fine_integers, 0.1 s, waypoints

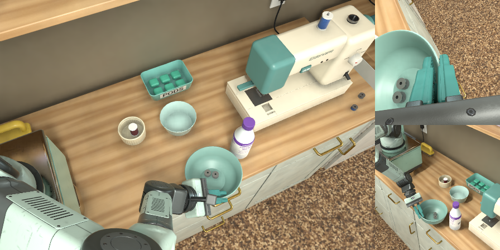R 466 -188 72, 76 -13 -64, -30 -94 -17, 9. Camera 285 -355 892, 21 45 -87, 91 -42 0
46578,-18770,7208,-27710,5437,-13251,890

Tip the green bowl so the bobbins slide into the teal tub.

45836,-18074,10491,-27615,5551,-13287,0
